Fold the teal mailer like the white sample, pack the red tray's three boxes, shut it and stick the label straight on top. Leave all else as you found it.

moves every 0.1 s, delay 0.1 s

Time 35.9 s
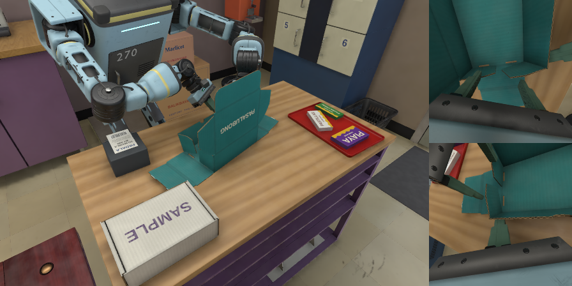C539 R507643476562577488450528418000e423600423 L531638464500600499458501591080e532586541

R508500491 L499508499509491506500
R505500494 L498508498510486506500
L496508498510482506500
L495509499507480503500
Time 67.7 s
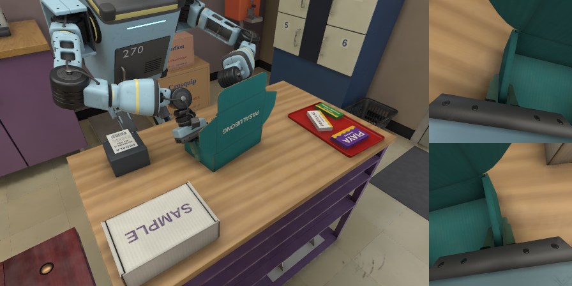C539 R491653419530589465425500434009e402584417 L535652459532588466426500432009e539597551

B494527473
B494529471
B494531470
B493533468
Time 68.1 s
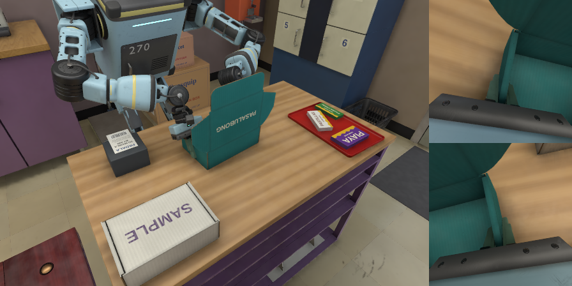C539 R487653423527589463420500441009e399584428 L534652458529588463421500439009e545597550

B493534466
B493535465
B493537464
B492538463
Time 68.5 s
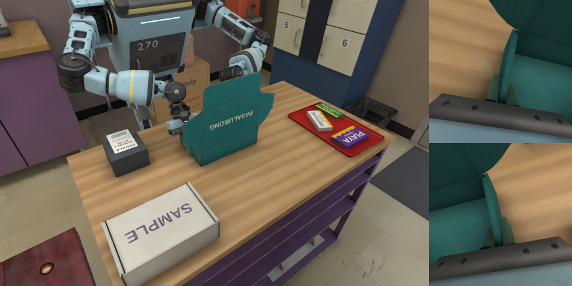C539 R482653427524589460414500449009e396584441 L533652458525588460415500447009e554597548

B492539462
B492539461
B492540461
B492540460
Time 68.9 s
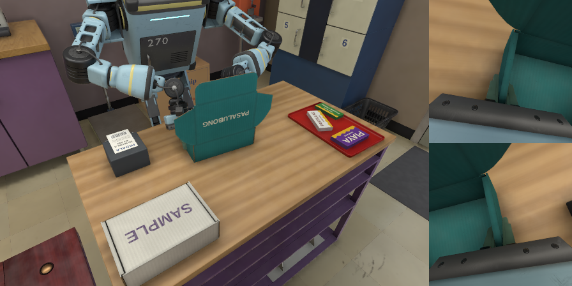C539 R478653434519589457409500459009e394584457 L532652458520588458410500457009e563597545

B492541460
B492541460
B492540460
B492540460
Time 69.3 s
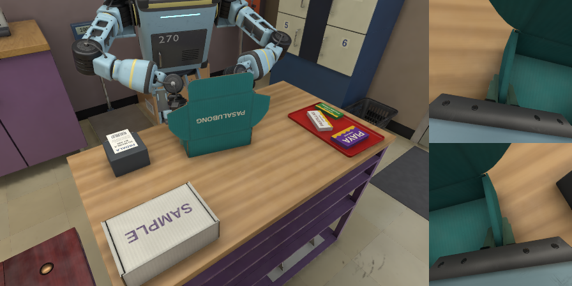C539 R475653441513589456404500471009e393584474 L531652458515588456405500468009e572597541

B492540460
B492540461
B493539462
B493538463
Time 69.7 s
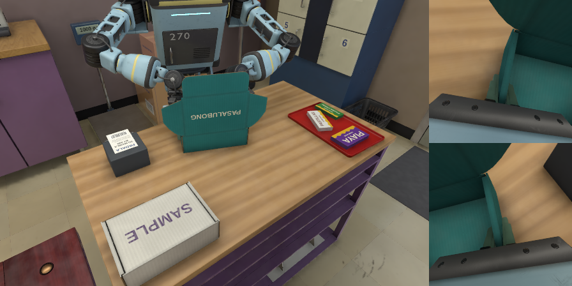C539 R472653448508589454402500482009e395584491 L530652459510588454402500480009e580597536

B493536464
B493535465
B493534466
B493533467
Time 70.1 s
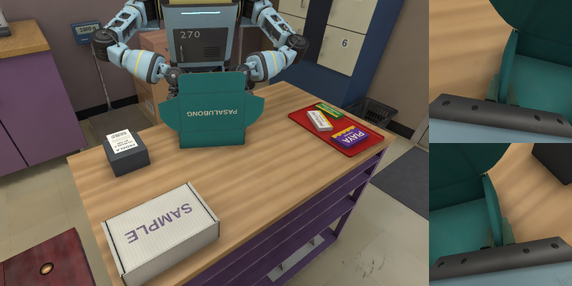C539 R470653454503589454400500493009e398584505 L529652459505588453400500491009e588597530

B493531469
B494529471
B494527473
B495526475
